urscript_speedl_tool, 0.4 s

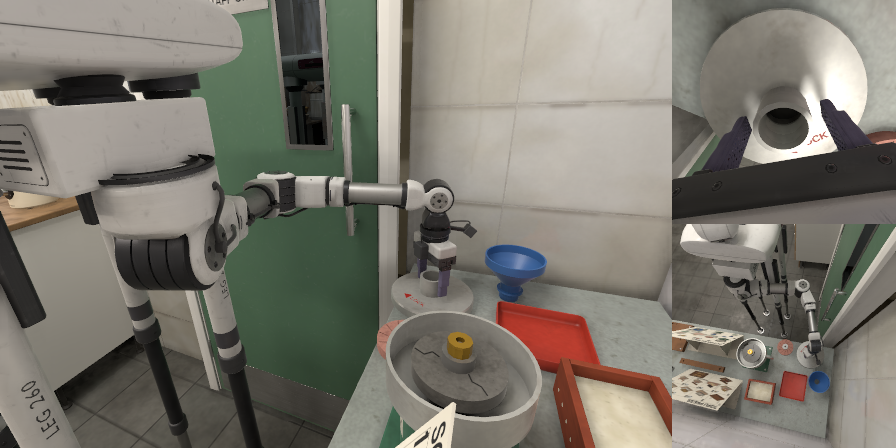R 214 464 723, 0 100 0, 30 0 -95, 80. Base. Camera 513, -2 38 93, 100 5 0

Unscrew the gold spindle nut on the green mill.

speedl(in_tool([-0.014, 0.022, -0.178, -0.03, 0.01, 0.17]), a=5)
rq_move(139)
set_base([0.000, 0.000, 0.000])
